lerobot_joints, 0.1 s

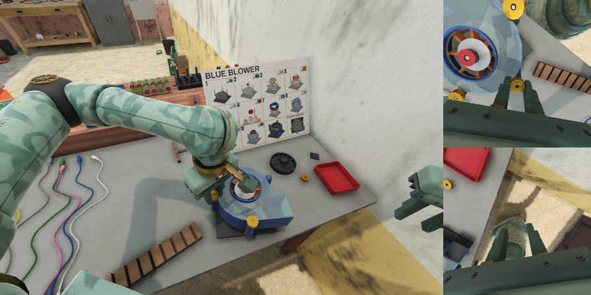R joints 99 73 -88 125 -125 113 33, 390 -320 175, 0 0 -100, -30 -95 0, 34. L joints 96 33 -92 127 120 -107 3, 356 95 135, 0 0 -100, -81 58 0, 23. Torso joints 309. Base. Head 15 46. Camera 155 21 526, 67 18 -72, 26 -97 0
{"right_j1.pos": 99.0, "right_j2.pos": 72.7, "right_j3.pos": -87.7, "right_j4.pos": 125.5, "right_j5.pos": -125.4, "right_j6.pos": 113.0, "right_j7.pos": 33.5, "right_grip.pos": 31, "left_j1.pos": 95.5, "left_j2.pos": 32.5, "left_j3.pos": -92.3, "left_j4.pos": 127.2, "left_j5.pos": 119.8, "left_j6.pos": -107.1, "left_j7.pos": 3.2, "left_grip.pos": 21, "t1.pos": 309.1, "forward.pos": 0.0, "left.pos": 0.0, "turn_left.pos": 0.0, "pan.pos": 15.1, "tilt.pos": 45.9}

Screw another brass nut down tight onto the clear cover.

{"right_j1.pos": 99.2, "right_j2.pos": 72.7, "right_j3.pos": -87.6, "right_j4.pos": 125.5, "right_j5.pos": -125.3, "right_j6.pos": 113.2, "right_j7.pos": 33.4, "right_grip.pos": 31, "left_j1.pos": 91.5, "left_j2.pos": 32.5, "left_j3.pos": -87.9, "left_j4.pos": 127.1, "left_j5.pos": 121.1, "left_j6.pos": -112.4, "left_j7.pos": -21.9, "left_grip.pos": 0, "t1.pos": 307.9, "forward.pos": 0.0, "left.pos": 0.0, "turn_left.pos": 0.0, "pan.pos": 15.0, "tilt.pos": 45.9}
